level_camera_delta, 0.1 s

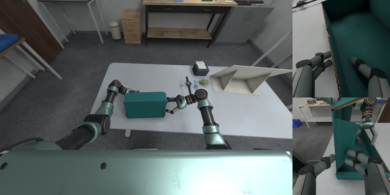R 126 602 306, -88 47 -8, -9 0 100, 23, tips 0 -22 144, 12 21 145, -12 16 144. L -64 715 441, 68 73 -3, -27 22 -94, 44, tips 0 31 146, 12 -31 147, -12 -30 147. Base. Head 0 57. Camera 741, 0 84 54, 100 0 0

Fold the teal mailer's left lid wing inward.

R525497509500500500524t500487501i500514501m500511502 L503510499502499500505t500505502i500500500m500500500 B500500500
